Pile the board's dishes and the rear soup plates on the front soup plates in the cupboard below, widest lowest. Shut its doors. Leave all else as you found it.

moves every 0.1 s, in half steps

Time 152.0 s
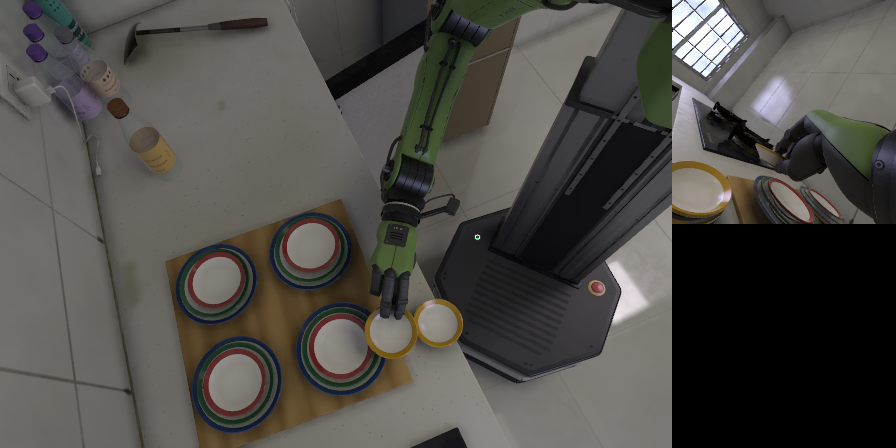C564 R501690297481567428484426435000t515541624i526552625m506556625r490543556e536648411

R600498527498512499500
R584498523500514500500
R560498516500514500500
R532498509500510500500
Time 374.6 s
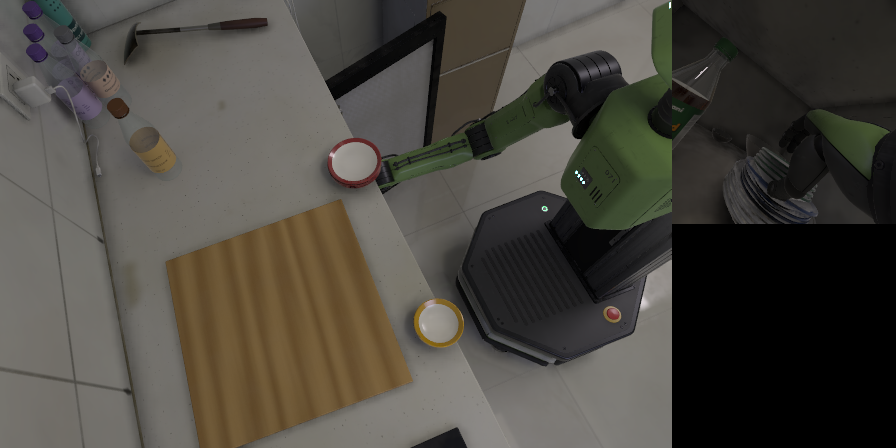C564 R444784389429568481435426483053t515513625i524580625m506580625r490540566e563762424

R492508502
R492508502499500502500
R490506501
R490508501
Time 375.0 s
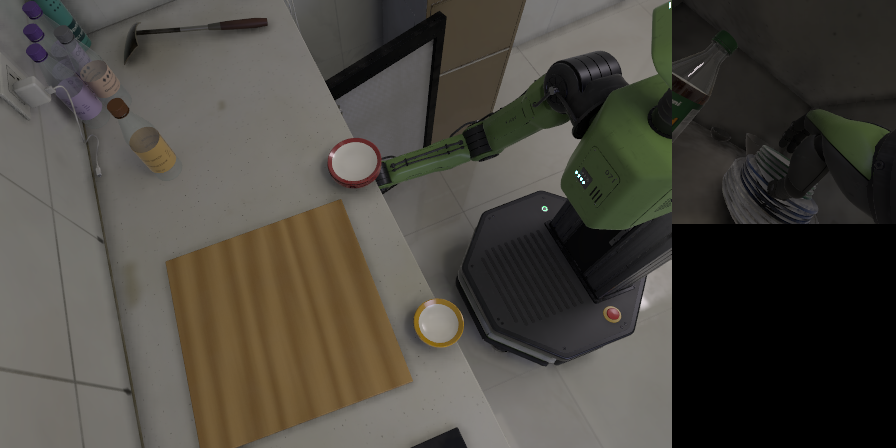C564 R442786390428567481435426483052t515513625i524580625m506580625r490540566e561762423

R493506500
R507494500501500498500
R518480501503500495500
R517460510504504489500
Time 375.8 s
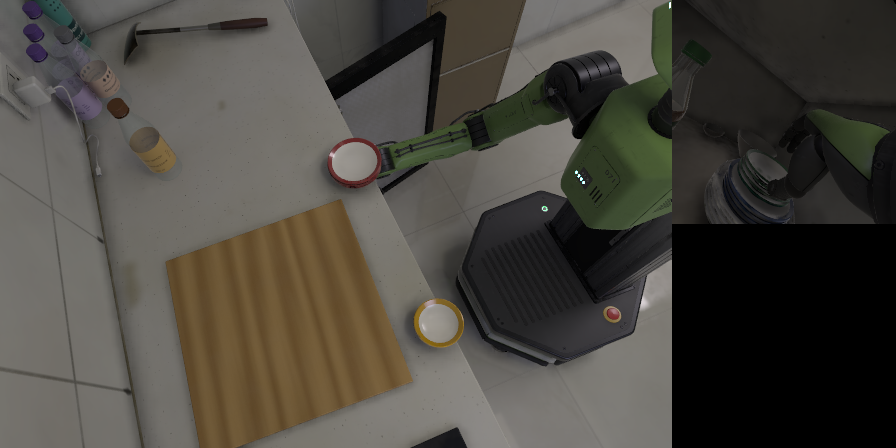C564 R445774394436576488425435486052t515514625i524580625m506580625r490540566e562760430

R501490503
hold
hold
hold
R523500497500496504500
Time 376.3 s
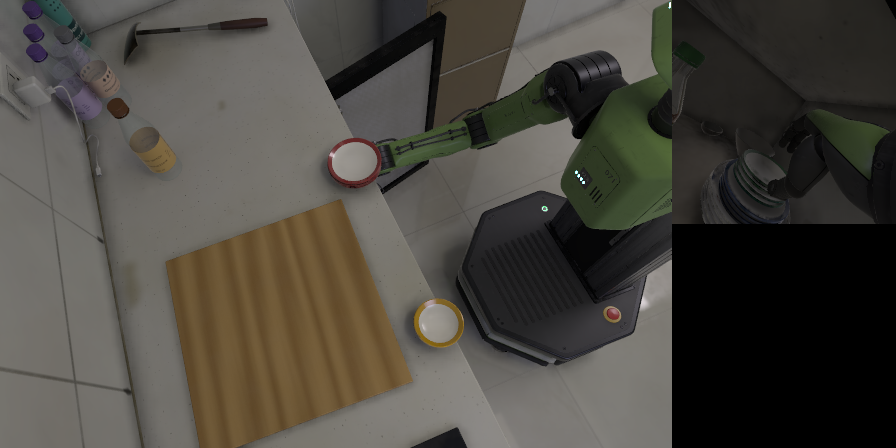C564 R445772395437577489424436487052t515514625i524580625m506580625r490540566e562759430

R550500494499490506500
R576502493498482508500
R590504492497476512500
R598508494495470513500
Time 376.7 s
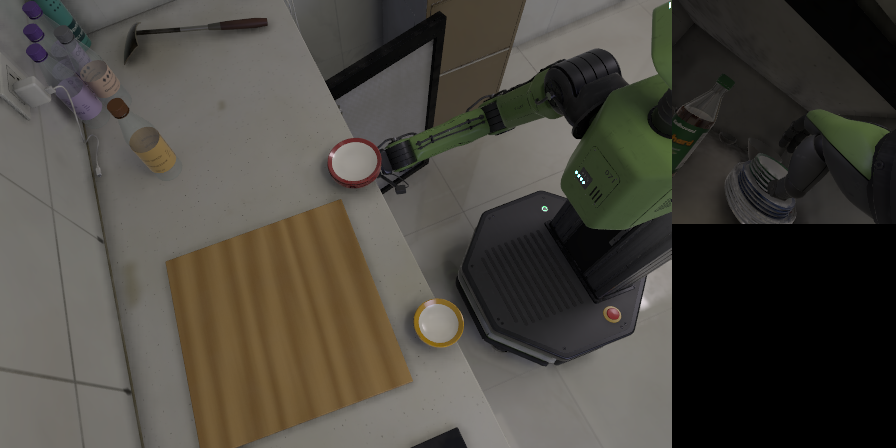C564 R462773393433571478432430477052t515514625i524580625m506580625r490540566e573758440

R600508495496466511500
R598508494494466510500
R591508494494464510500
R590508496494464510500
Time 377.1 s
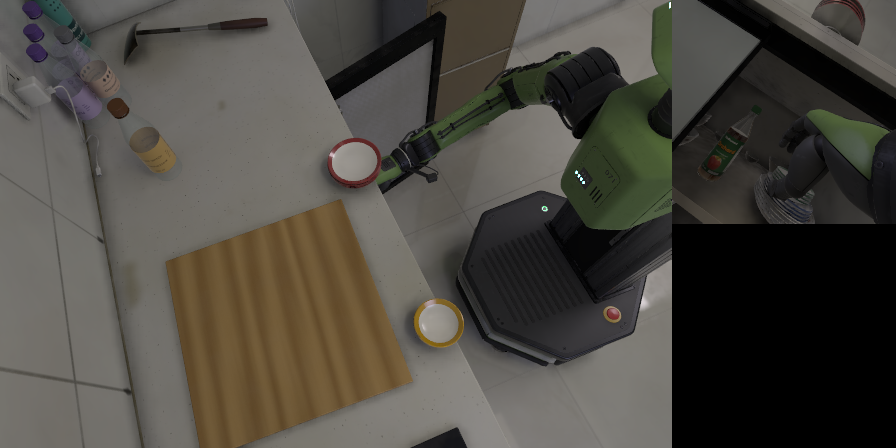C564 R482774391436565459446424464052t515514625i524580625m506580625r490540566e586751454

R590506496492466509500
R591506494491468508500
R591506494491470508500
R578506496493478508500
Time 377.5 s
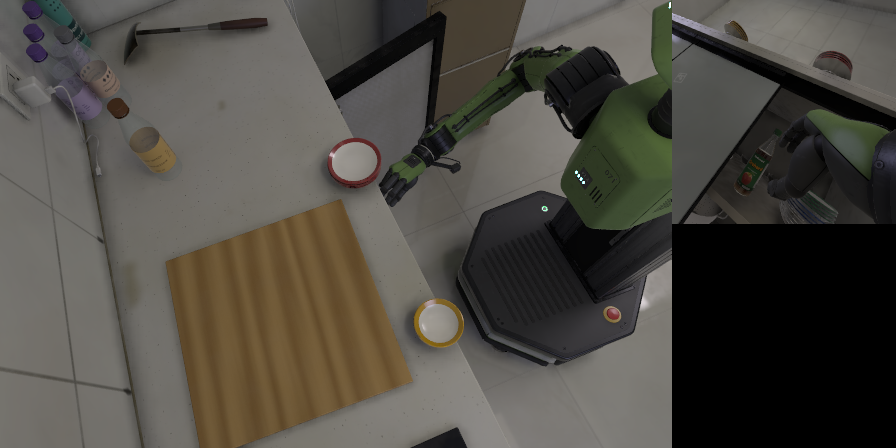C564 R502776389443558441460418458052t515514625i524580625m506580625r490540566e594744462

R557504498495484504500
R531500499
hold
hold
hold
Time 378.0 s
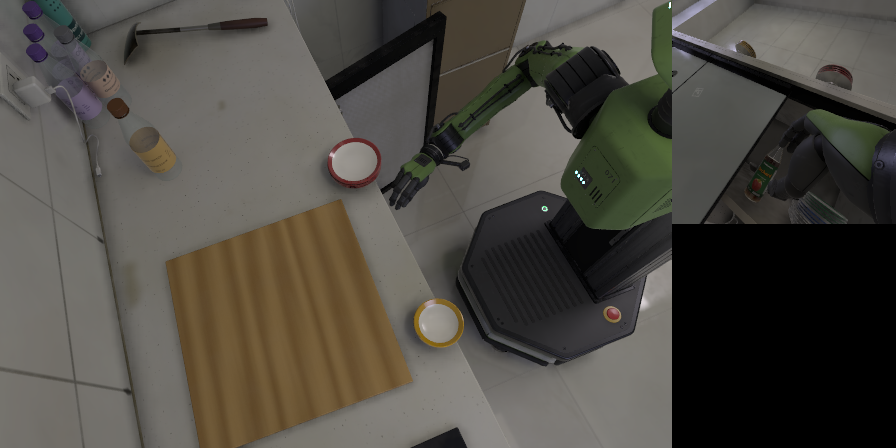C564 R507776388446556437463417458052t515514625i524580625m506580625r490540566e597741464

hold
hold
R500496500
R500490500
R500482500e501484498
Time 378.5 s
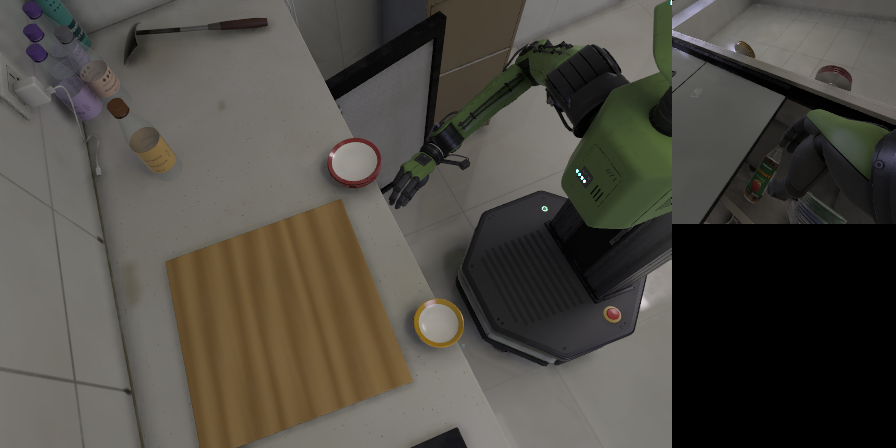C564 R507774388446556438463417458052t515514625i524580625m506580625r490540566e597740464

R500476500e501476498
R500468500e501468498
R500460500e500462500
R502454501e499456502
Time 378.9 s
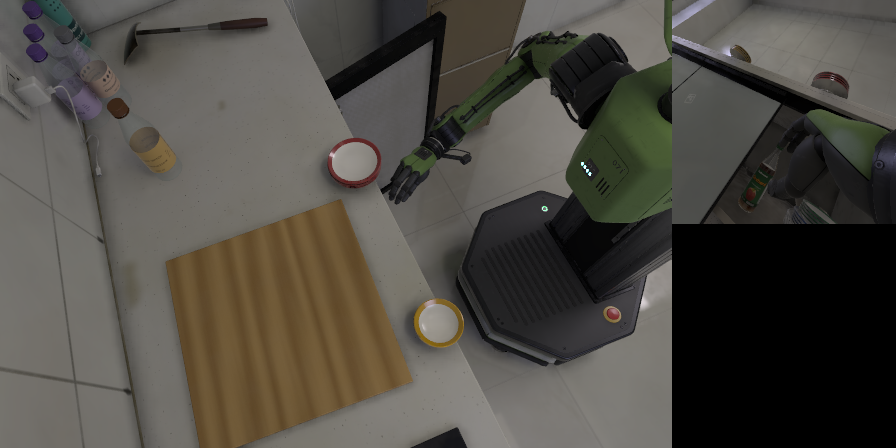C564 R507767388446556437463417458052t515514625i524580625m506580625r490540566e597734464

R502448501e496452502
R502444501e494450506
R500446500e496452502
R501450503e497456501
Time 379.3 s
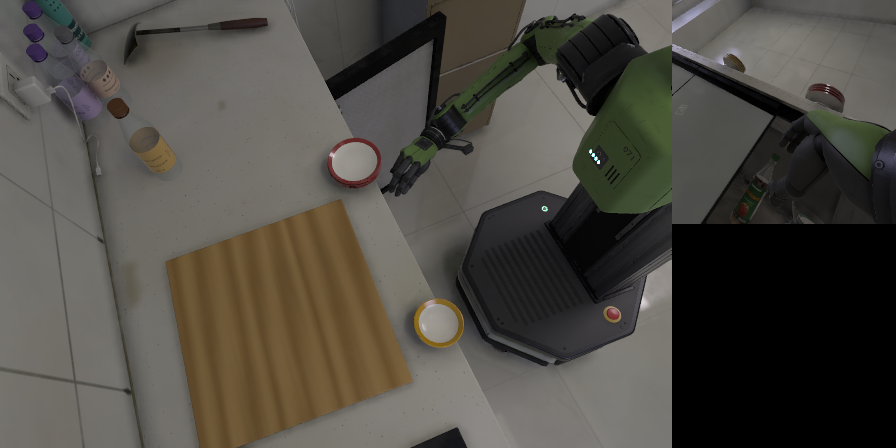C564 R507757388446556437464417457052t515514625i524580625m506580625r490540566e597723465

R502454504e500456500
R502452504e500456500
R501452503e500456500
R501452503e500456500
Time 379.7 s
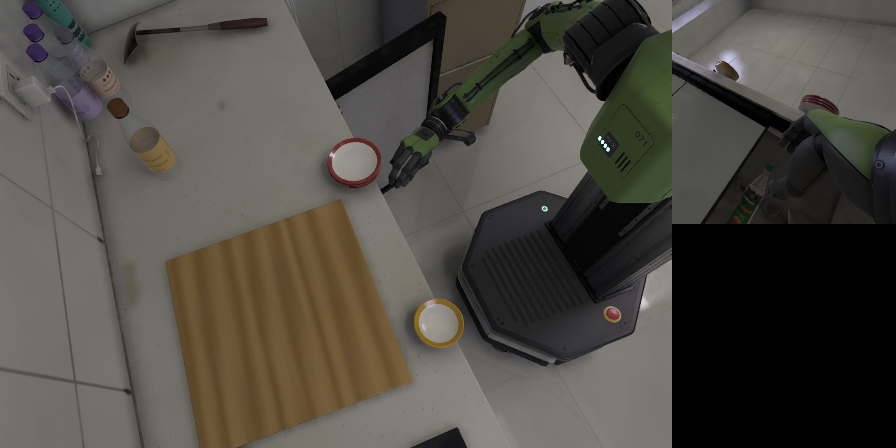C564 R507747388446556437464417457052t515514625i524580625m506580625r490540566e597713465

R501452503e500456500
R503450502e500456500
R503450502e500456500
R501450503e500456500
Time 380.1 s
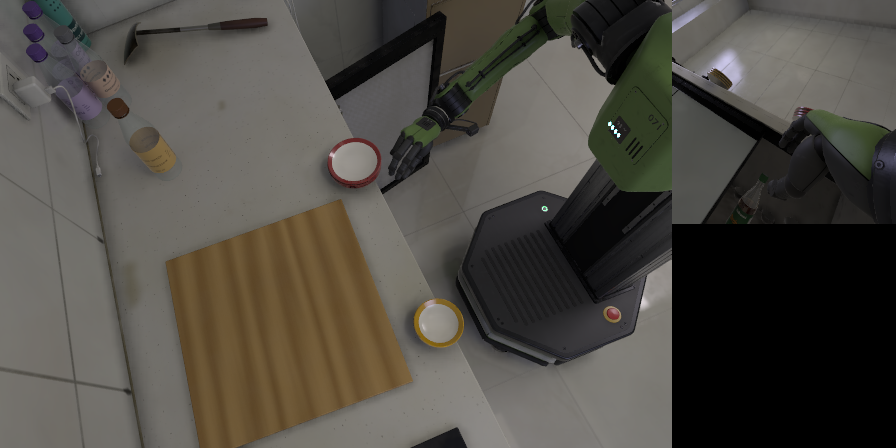C564 R507736388446556437464417457052t515514625i524580625m506580625r490540566e597703465

R501450503e498456499
R501450503e500456500
R502454504e501456498
R502454504e501456498
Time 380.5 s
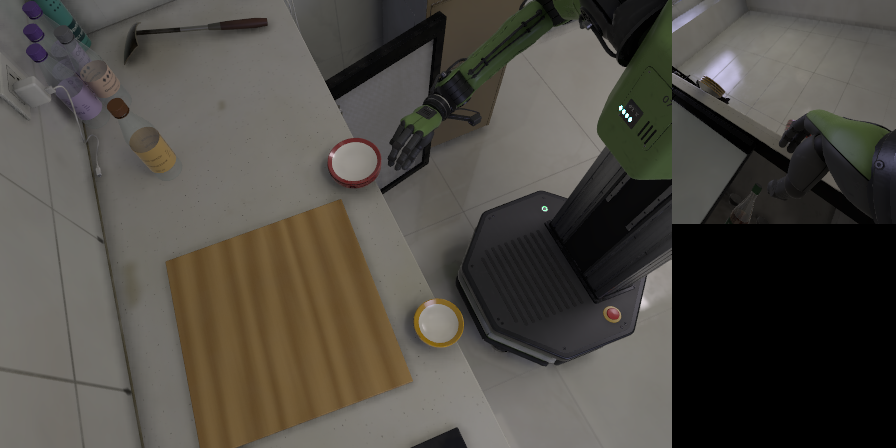C564 R507726388446556437464417457052t515514625i524580625m506580625r490540566e597693465

R502454504e501456498
R502450501e497456501
R502450501e499456502
R501450503e500456500
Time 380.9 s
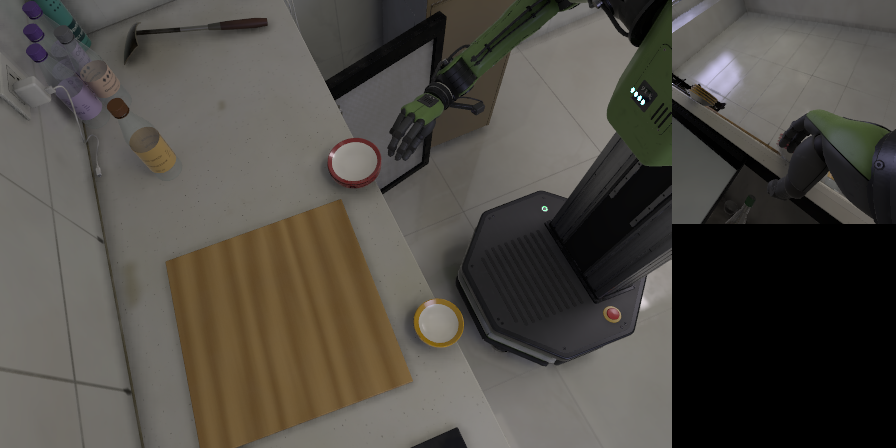C564 R507716388446556437464417457052t515514625i524580625m506580625r490540566e597683465

R501452503e500456500
R501450503e500456500
R503452502e500456500
R503452502e500456500
